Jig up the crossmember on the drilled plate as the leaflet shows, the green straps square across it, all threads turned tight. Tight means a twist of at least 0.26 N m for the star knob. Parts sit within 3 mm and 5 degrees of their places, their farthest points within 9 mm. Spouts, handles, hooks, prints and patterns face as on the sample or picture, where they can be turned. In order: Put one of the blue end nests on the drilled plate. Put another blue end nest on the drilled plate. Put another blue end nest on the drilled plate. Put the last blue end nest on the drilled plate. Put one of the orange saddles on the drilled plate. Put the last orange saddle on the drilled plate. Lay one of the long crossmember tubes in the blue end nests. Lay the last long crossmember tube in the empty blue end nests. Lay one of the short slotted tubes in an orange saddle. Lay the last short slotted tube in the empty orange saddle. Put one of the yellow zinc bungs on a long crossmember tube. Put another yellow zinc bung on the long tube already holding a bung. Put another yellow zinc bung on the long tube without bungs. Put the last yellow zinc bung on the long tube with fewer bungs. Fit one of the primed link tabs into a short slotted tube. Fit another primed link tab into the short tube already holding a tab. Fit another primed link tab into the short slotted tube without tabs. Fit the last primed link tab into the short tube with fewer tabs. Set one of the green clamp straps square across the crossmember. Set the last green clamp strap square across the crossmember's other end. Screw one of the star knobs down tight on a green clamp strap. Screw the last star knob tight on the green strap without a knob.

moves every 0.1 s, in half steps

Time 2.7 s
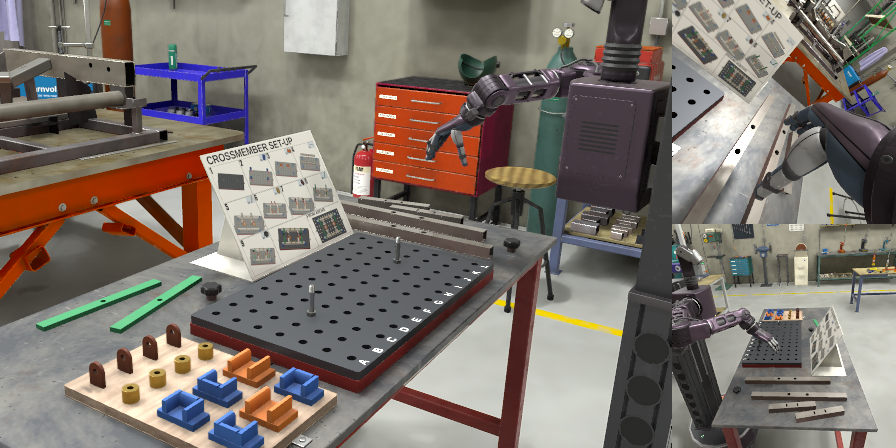C518 R569596688500600500420500560081t513490603i518589604m503590605r489590602l476588586e653546696

R501500497
hold
R499498498i501500500r500491501l500498501
R499498498m501500500r500464495l502480506
Ri502500500m502500500r502446473l505455497
Rr502456456l506448473
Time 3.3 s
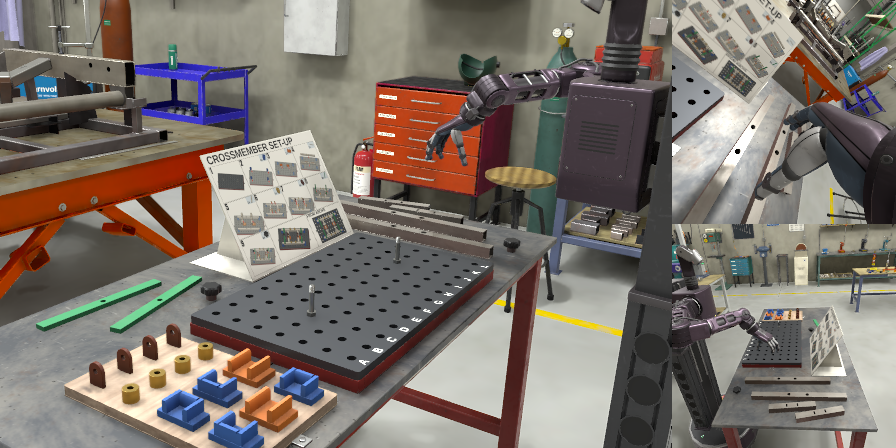C518 R569596688500600500420500560081t513490603i519589604m504590605r489553596l478566591e653546696

Rl503467461
Rl502489470
Rl500500486
Rr500501496l501500496
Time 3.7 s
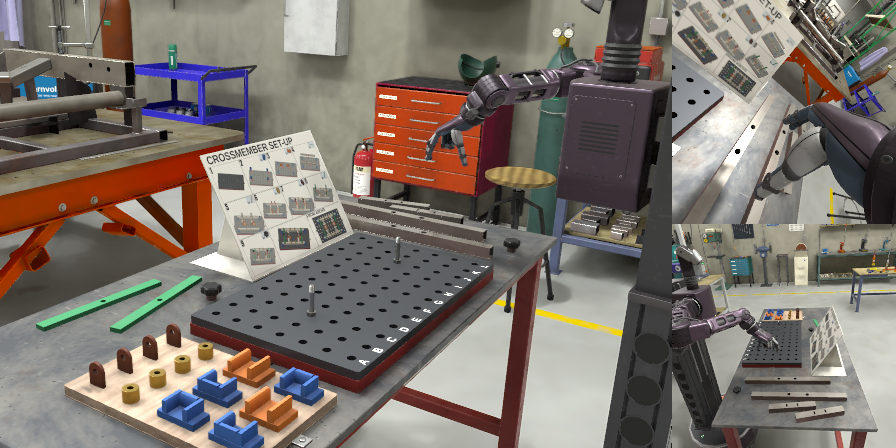C518 R569596688500600500420500560081t513489603i520589604m505590605r491533559l482532553e653546696

Rr500500498 B499502500
Rr500500498l500500499 B498507500
Rr500500499 B496515501
B494522502
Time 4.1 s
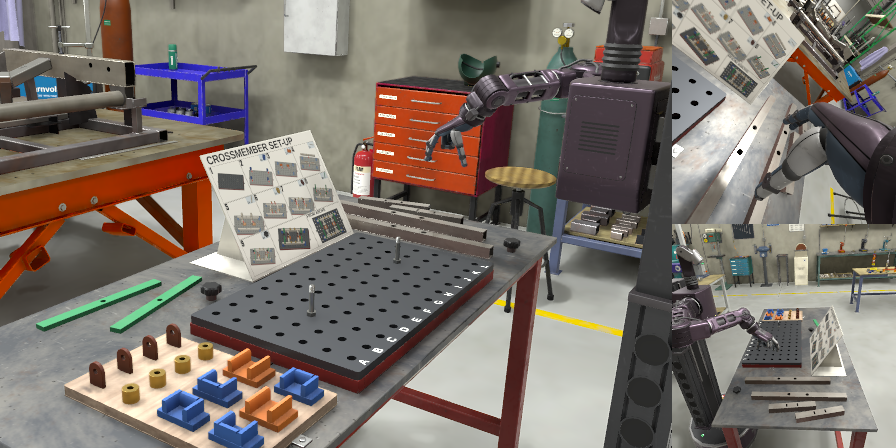C518 R568596686500600499420500560081t513489603i520589604m505590605r491533557l482532551e651546693

Rl500501499 B492530502
Rr500501499 B490537502
B488543503
B486548503
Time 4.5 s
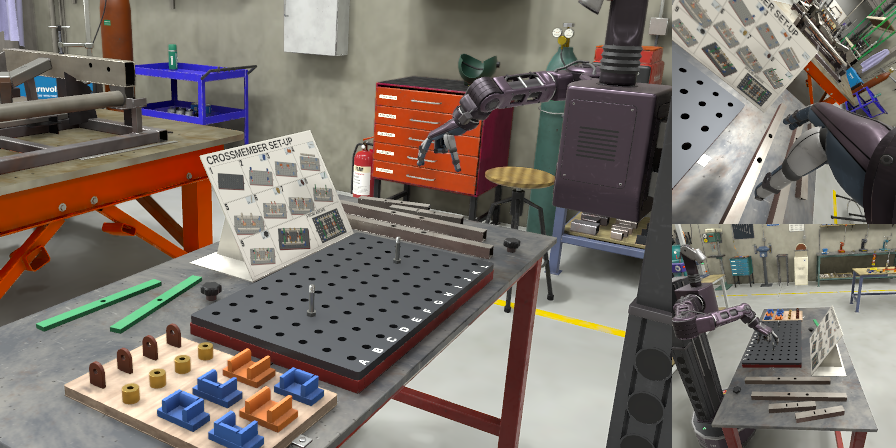C518 R562596670500600500419500559081t513489603i520589604m505590605r491534556l482533550e645546678

B485553503
B484558503
B483562504
B482565504
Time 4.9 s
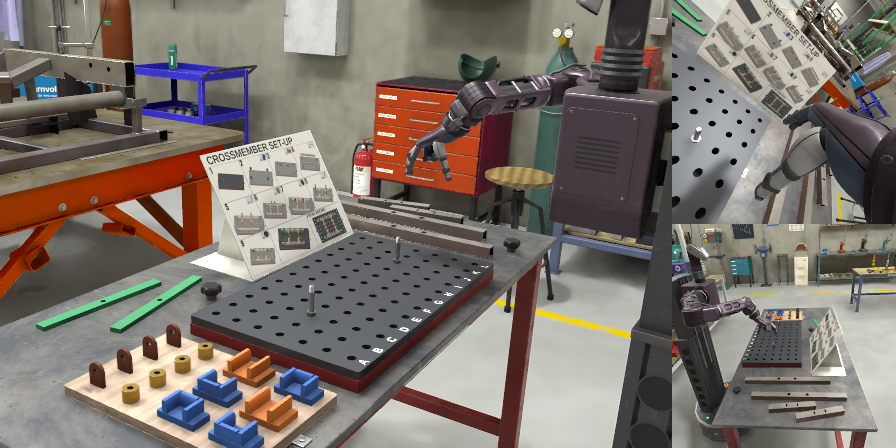C518 R552596645500600500419500558081t513489603i520589604m505590605r491534556l482533550e635546654

B481567505
B480570505
B480570505
B481570504
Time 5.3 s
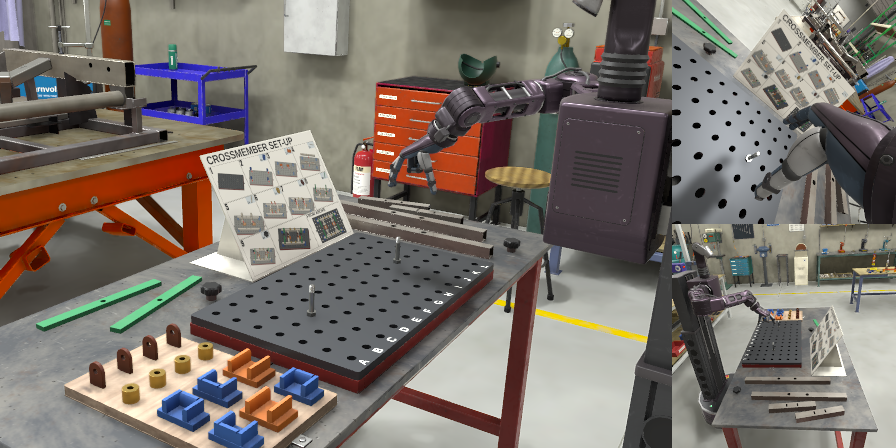C518 R540596615500600500418500557081t513489603i520589604m505590605r491534556l482533550e623546626

B481569504
B481567504
B481565504
B483561504
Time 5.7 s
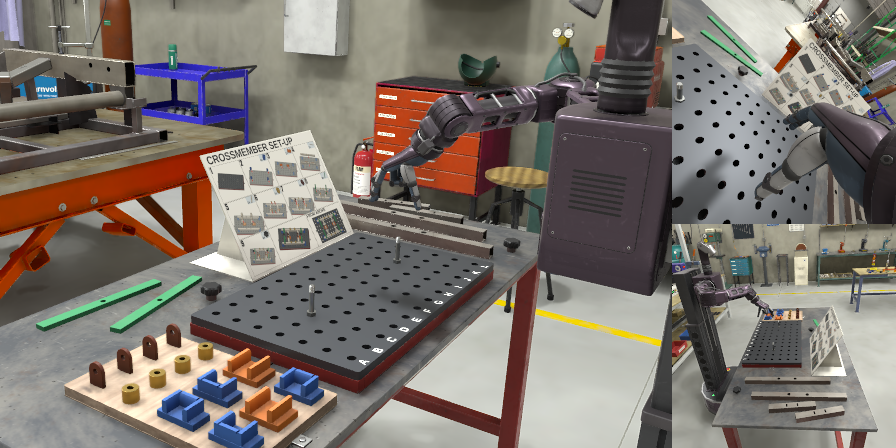C518 R529596586500600500417500556081t513489603i520589604m505590605r491534556l482533550e612546597

B484558504
B485554504
B486549503
B488543502
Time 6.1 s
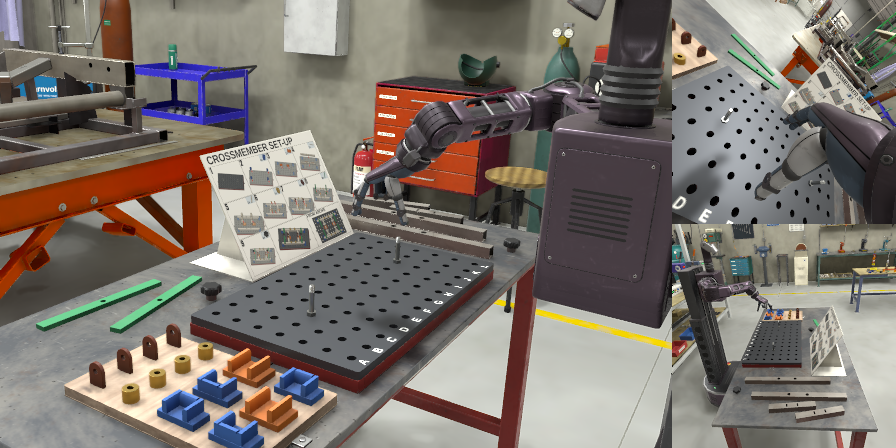C518 R520596562500600500416500555081t513489603i520589604m505590605r491534556l482533550e604546574

B490536502
B492529502
B494522502
B496515501
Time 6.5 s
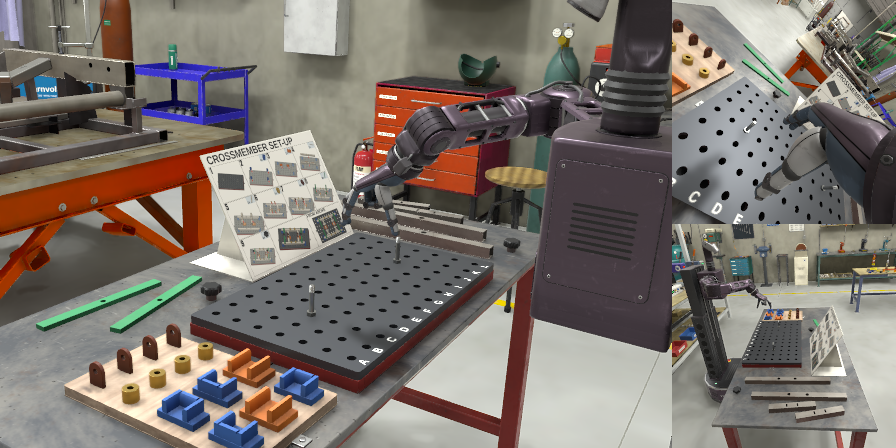C518 R516596548500600500416500555081t513489603i520589604m505590605r491534556l482533550e599546561

B498508500
hold
hold
hold
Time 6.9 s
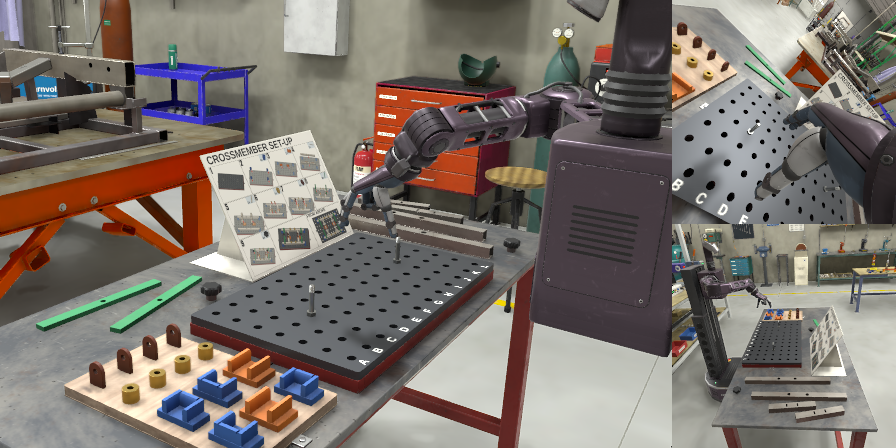C518 R515596546500600500416500555081t513489603i520589604m505590605r491534556l482533550e598546559

hold
hold
hold
hold
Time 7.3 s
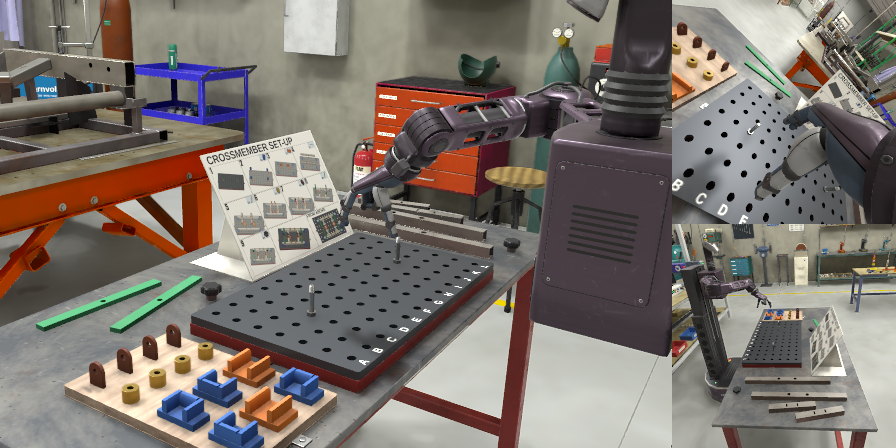C518 R515596546500600500416500555081t513489603i520589604m505590605r491534556l482533550e598546559

R498498497t500501500i500499500m500499500
R485490483t500512501i500486501m500488500
R470484467
R447484446t500507501i500494500m500488500
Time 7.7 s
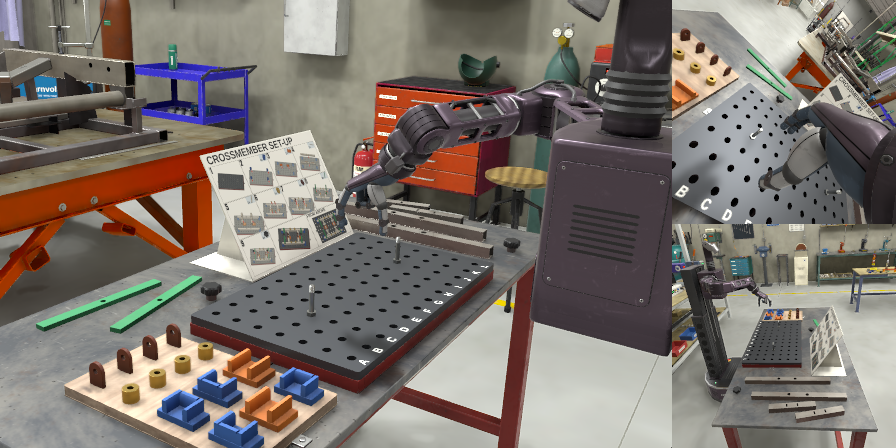C518 R511594543500600500416500555065t513500604i520576605m505579605r491534556l482533550e594545559

R429490429t500505500i500497500m500495500e402464483
R418494417t500506500i500497500m500498500e384446469
R413496413t501518499i500491500m500494499r500500498l501500499e381442457
R414498415t500506500i500497500m500496499r500500499l501500500e388456450
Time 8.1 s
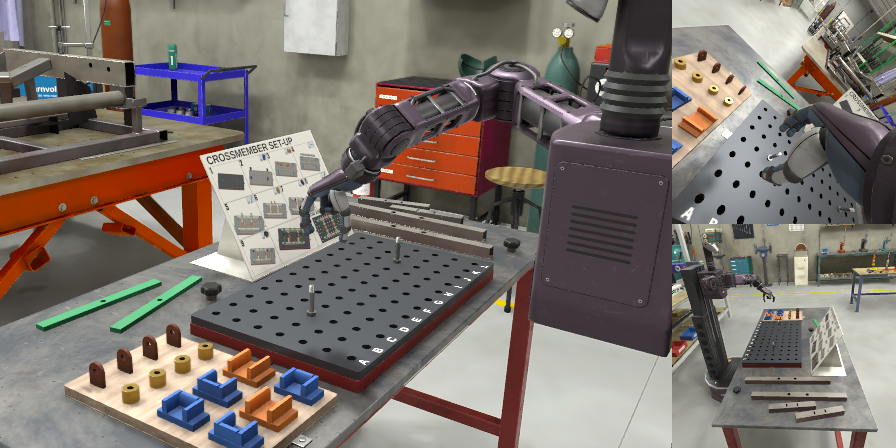C518 R495593527500600500416500555049t513511604i520571605m505573605r491534555l482533550e573537554

R414498415t500497500i500502500m500501500r500500501e392462440
R416498415m500503501r500500501e399468433
R415500414e402482427
R415502414e408500425
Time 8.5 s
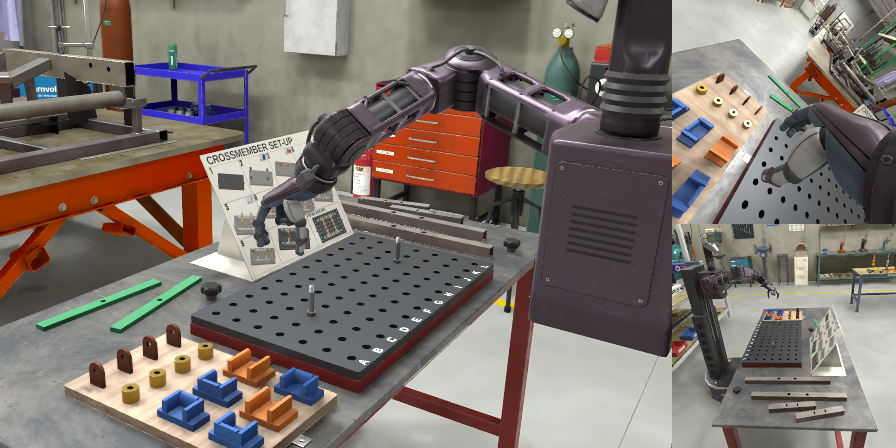C518 R478593511500600500416501555058t513505605i520575605m505575606r492534556l482533550e552531541

R415508414e414512422
R421528419
R428554427
R445580442501498502500
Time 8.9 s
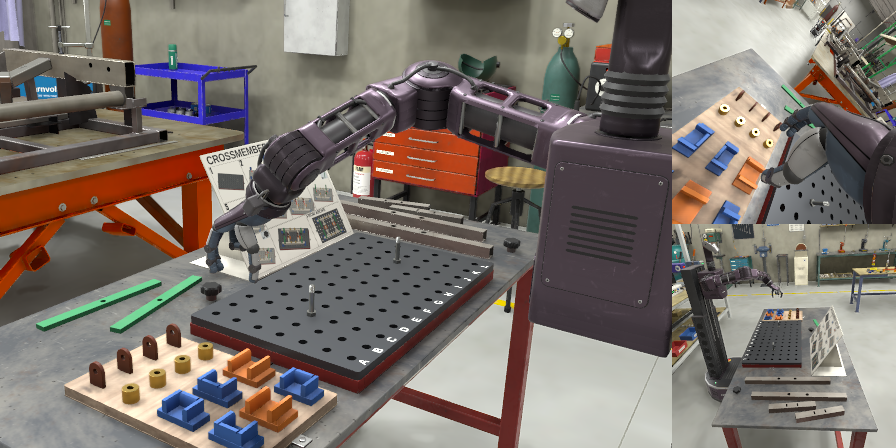C518 R462600496501600500416501555058t513504605i520575605m505575606r492534556l482533550e535536525

R459600457
R474610474
R484612482
R494598490e493588485
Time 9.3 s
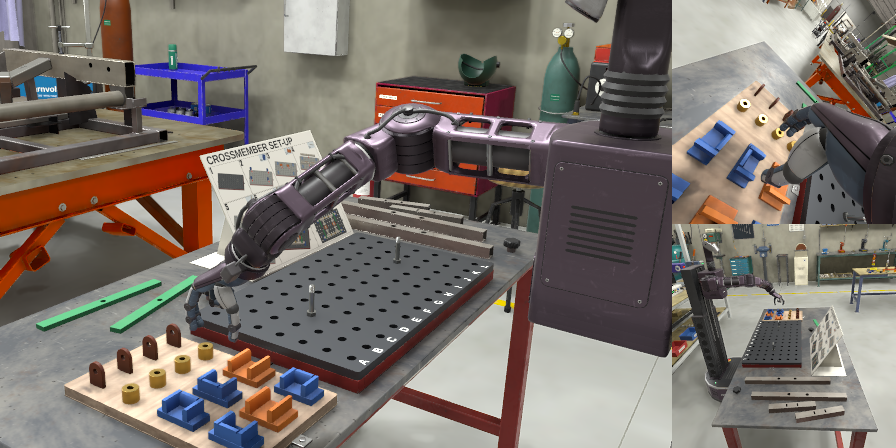C518 R457621490500600500416500554058t513504605i520575605m505575606r492534556l482533550e528551517

R499582494e503586493
R501562497e508572497
R502542499e509550499
R502522499e507536500
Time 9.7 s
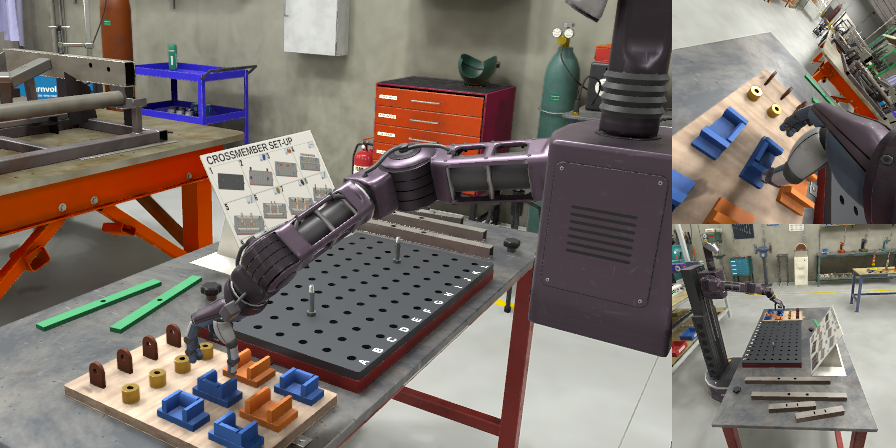C518 R457632490500600500416500554058t513504605i520575605m505575606r492534556l482533550e529565515

R502510499e506524501
hold
hold
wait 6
R502498496
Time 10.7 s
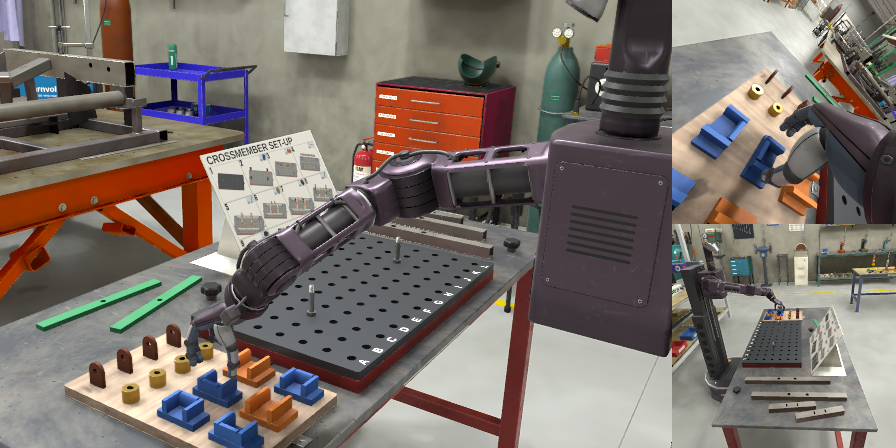C518 R457634490500600500416500554058t513504605i520575605m505575606r492534556l482533550e530568516

hold
hold
hold
R504514500
R509528499
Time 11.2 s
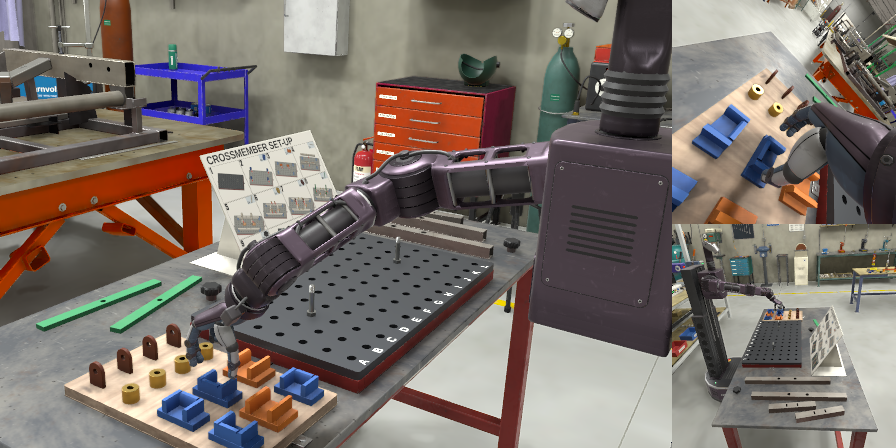C518 R457634490500600500416500554058t513504605i520575605m505575606r492534556l482533550e530569516

R507536500
R504530500500500500500t500505500i500495500m500495500
R502520499
R501508497t500505500i500495500m500495500
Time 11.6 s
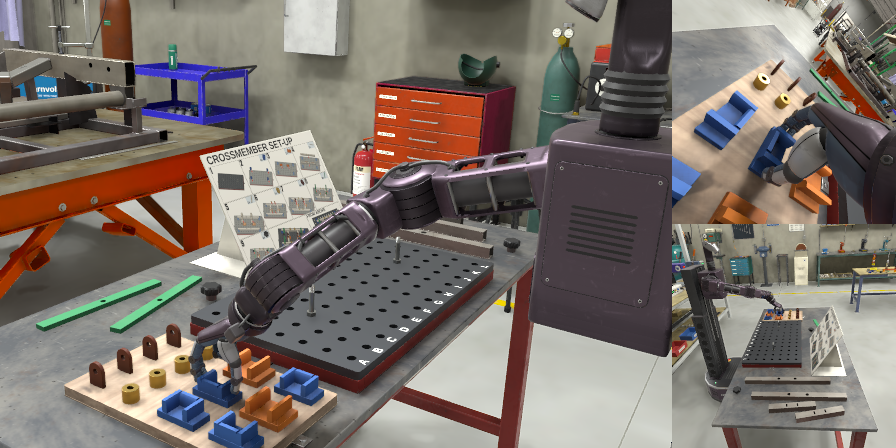C518 R458641490500600500416500554051t513508605i520571605m505571606r492534556l482533550e530573515

Rt500505500i500495500m500495500
Rt500504500i500495500m500495500
Rt500499500i500495500m500494500
Rt500505500i500498500m500498499
Rt501514498i499495499m500494498r500500498l500500498
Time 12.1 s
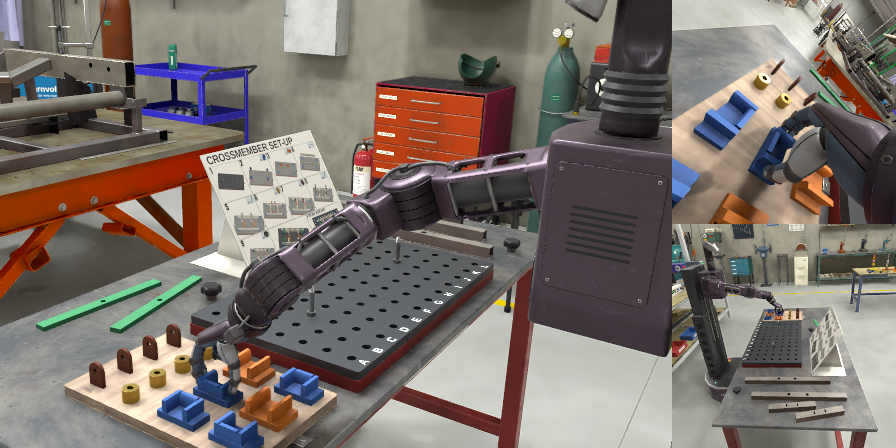C518 R458641490500600500416500554046t513509605i520567606m505567606r492534556l482533550e530573515

Rt501523496i499491499m500491497
R502492499t501523495i499489498m500489497r500500497
R502482499t501523495i499487498m500487497l501500498
R502470499r500500498
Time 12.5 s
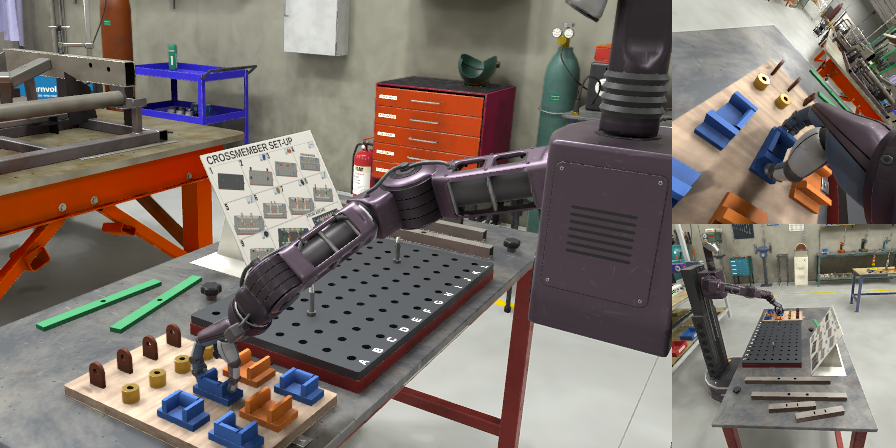C518 R458640490500600500416500554043t513512604i520567605m505567605r492534553l482533548e530572515

R501462497r500500498l501500498
R502458499r500500498l500500498
R502460499
R500472500r500500498l500500498
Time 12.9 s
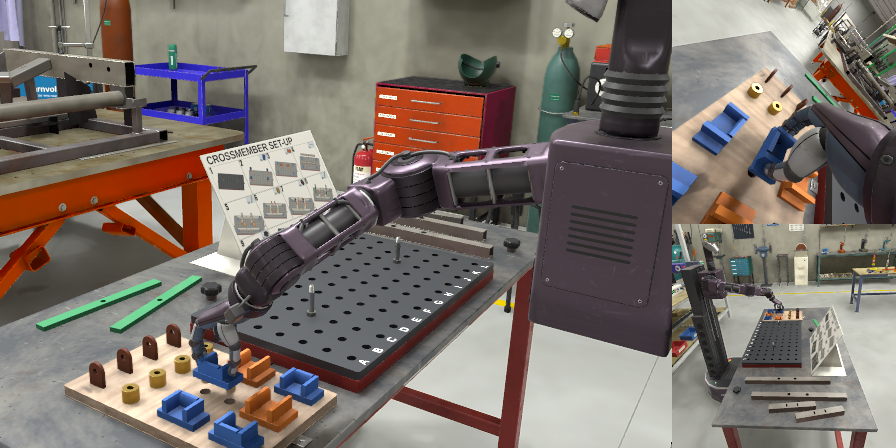C518 R458633490500600500416500554043t513512604i520567605m506567605r492534551l482533546e530568517

R501488497
R501498497
Rt502523495r500501498l500501499
hold
R508492502e504488510
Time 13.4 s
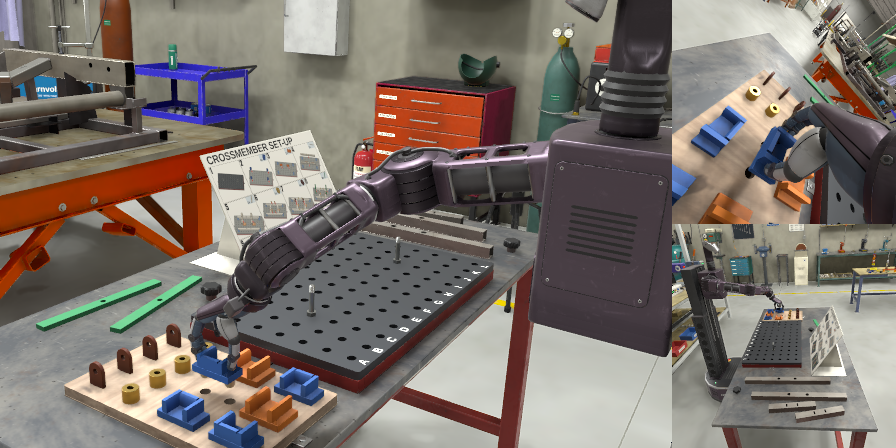C518 R458631490500600500416500554043t513512604i520567605m506567605r492534548l482534544e530568517

R517478508e506476520
R536468524
R561472542
R580480556e553468580
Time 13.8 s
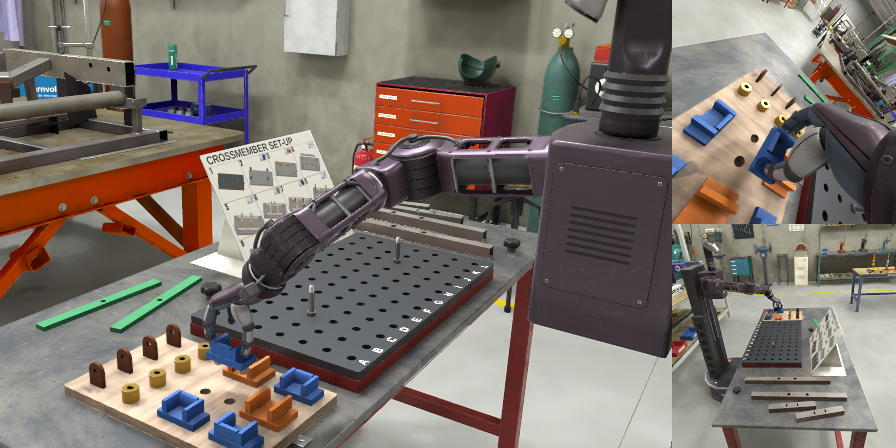C518 R465626495500600500416500554043t513512604i520567605m506567605r492534548l482534543e534563525

R591488563e560460581
R594494564e567466576
R594498564e577482574
R594500564e584488570
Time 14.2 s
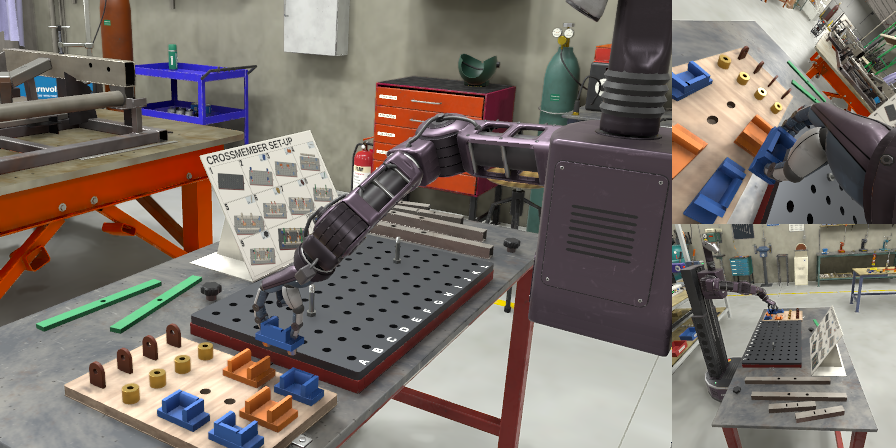C518 R482625507499600500416500554043t513512604i520567605m506567605r492534548l482534543e547557541

R594500564e591492566
R593502562e593492558
R589504560e595494549
R579508552e589494541
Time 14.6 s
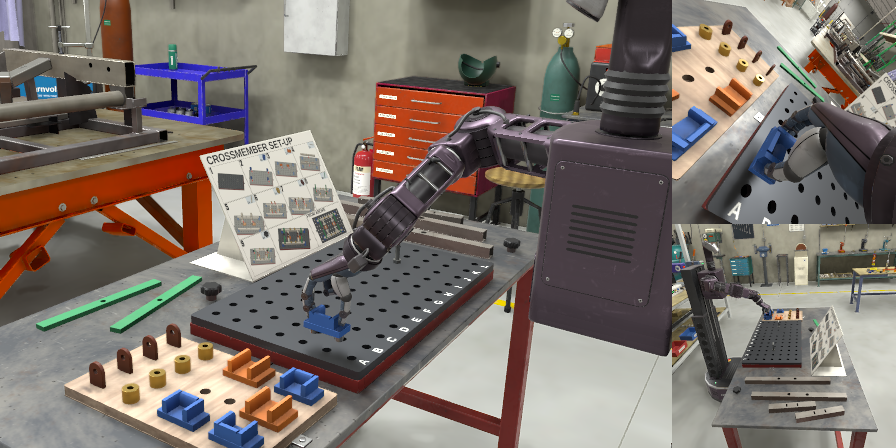C518 R501625520499600500416500554043t513512604i520567605m506567605r492534548l482534543e565556552

R567514543e577504529
R547518530e558518518
R527522516e534518509
R510520505
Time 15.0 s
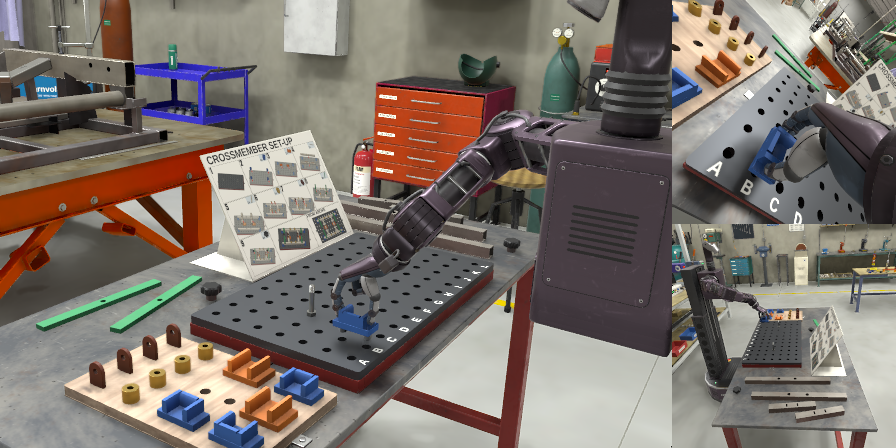C518 R511629527500600500416500554043t513512604i520567605m506567605r492534548l482534543e578558557

R500512500
R499506498
hold
hold
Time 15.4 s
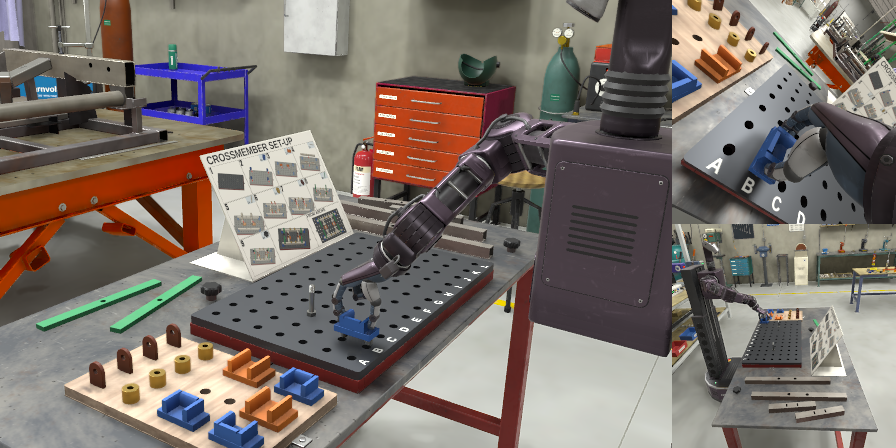C518 R511631528500600500416500554043t513512604i520567605m506567605r492534548l482534543e578559557

R501500497
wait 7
R496502500
R494504501499500503500
R496508500
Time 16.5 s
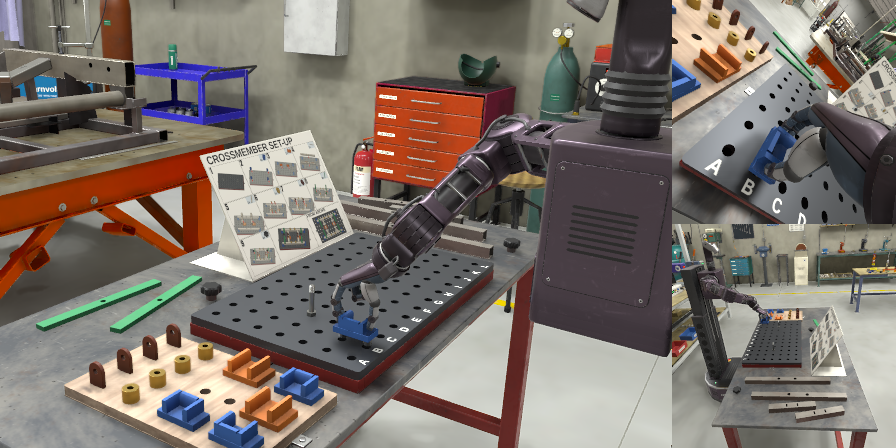C518 R511632528500600500416500554043t513512604i520567605m506567605r492534548l482534543e577560556

R497510499
R499516498
R501518497
R501518497
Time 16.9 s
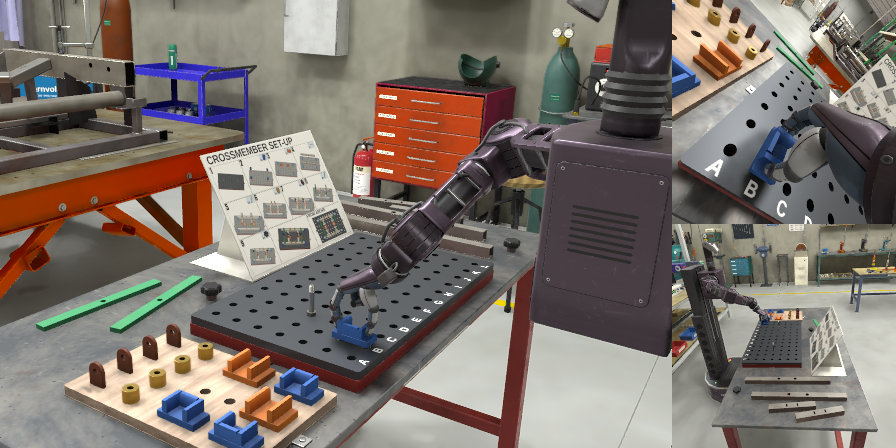C518 R510635528499600499416499554043t513512604i520567605m506567605r492534548l482534543e577562556

R501514497
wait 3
Rt501512498i500494499m499494499
Rt501500500i500500501m500499500
Rt500498500i500502500m500502500
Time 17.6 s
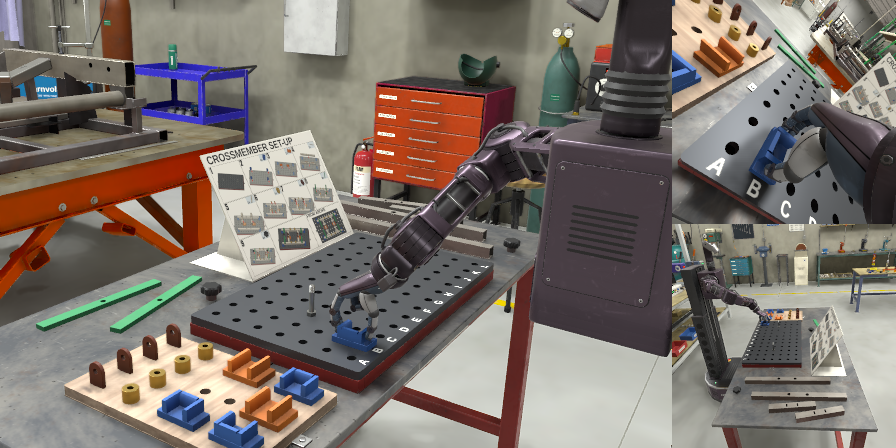C518 R510636528499600499416499554044t513511604i520567605m505567605r492534548l482534543e577563556

R501502497t500496500i500504500m501504500
Rt500494500i500506500m500506500r500500502l500500501
Rm500505500l500500503
Rt500497500i500502500r500499505l500499502
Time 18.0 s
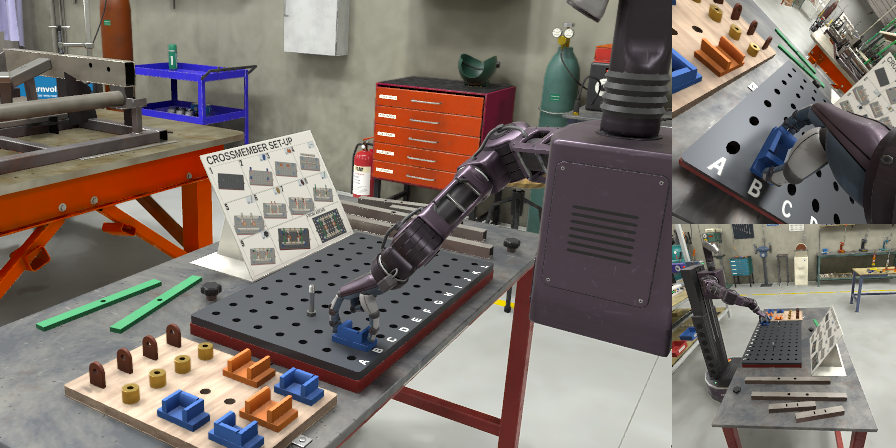C518 R510637528499600499416499554055t513505604i520573606m505573605r492534549l482534544e577563556

Rr500500503l500499505
R499486498t500499500i500501500m500501500r500500502
R499466498r500500502
R487454480
